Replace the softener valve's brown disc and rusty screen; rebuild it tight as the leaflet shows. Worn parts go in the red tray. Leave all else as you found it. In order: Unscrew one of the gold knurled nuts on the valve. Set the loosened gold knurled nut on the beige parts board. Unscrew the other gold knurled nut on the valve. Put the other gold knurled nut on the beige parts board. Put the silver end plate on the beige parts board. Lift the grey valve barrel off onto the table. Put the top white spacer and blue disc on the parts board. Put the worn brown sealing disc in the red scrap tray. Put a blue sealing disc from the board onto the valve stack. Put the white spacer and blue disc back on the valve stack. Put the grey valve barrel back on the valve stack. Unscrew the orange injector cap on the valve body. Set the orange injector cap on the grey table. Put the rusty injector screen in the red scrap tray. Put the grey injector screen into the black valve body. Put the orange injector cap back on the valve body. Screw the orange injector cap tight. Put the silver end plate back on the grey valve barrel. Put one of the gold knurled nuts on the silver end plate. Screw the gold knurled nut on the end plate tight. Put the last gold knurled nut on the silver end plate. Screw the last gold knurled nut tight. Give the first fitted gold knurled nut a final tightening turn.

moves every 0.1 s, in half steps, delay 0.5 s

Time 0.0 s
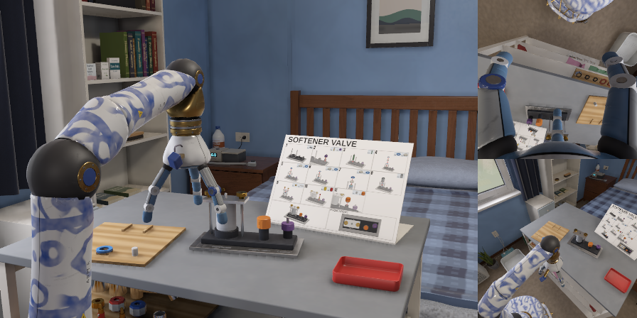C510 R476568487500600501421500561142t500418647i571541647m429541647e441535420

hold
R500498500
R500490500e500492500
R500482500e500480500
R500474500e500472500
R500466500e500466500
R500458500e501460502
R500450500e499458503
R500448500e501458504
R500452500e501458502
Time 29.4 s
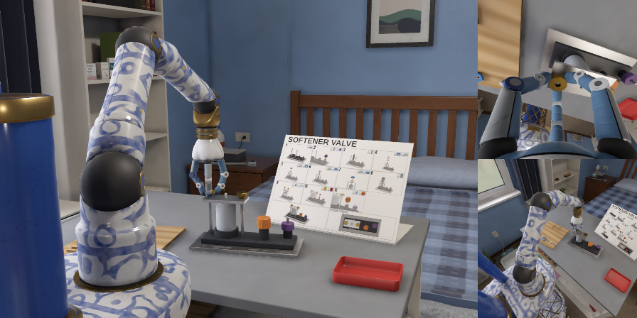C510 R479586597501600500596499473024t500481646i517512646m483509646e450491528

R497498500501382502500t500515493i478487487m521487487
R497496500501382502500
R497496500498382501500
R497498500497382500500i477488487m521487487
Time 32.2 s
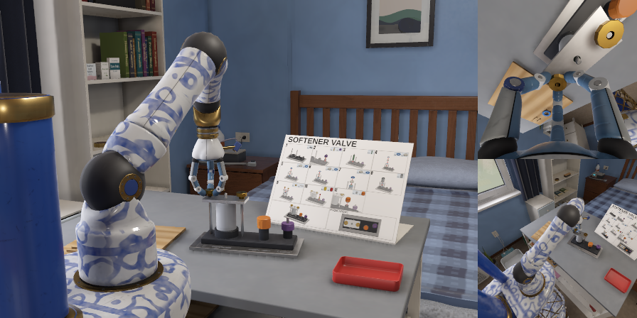C510 R479586597500600501492501400024t500480646i518510646m484510647e483495520

R499500498498618501500t500493500
R500500500500618500500t500496500
R500498500500618500500
R500498500500618500500
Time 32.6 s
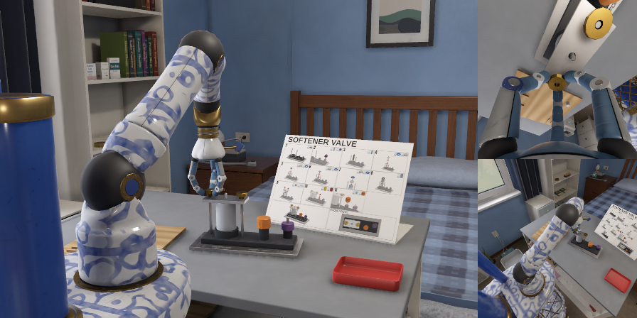C510 R479585597501600501455501411029t500477647i520511647m481512647e481493520

R500500500500618500500
R500500500500618500500
R500500500500618500500
R500500500500618500500
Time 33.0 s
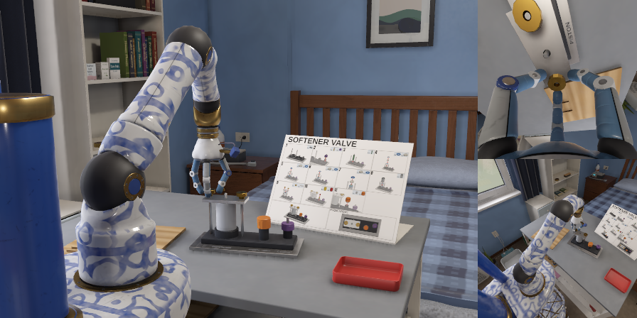C510 R479585597500600501402500478040t500472647i524514647m476514647e474491522

R500500500498618501500
R500498500498618501500
R502498499500618500500
R502500499500618500500
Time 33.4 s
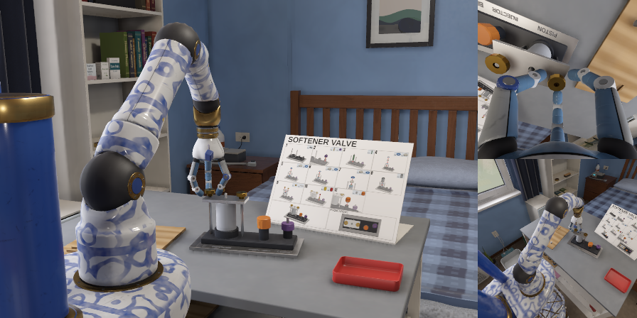C510 R479585597500600501421499561040t500472647i524514647m476515647e468490523

R500500500500618500500
R500500500500618500500
R500500500500618500500
R500498500500618500500
